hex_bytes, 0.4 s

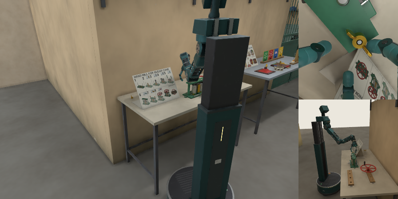R 329 631 1820, 1 100 0, -53 0 -85, 58, tips 0 -36 153, 34 20 153, -31 18 153. Base. Camera 797, -1 41 91, 100 3 0

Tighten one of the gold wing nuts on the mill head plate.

72E6FB804800800800A1A8008008007E67F67F7800800800800800800
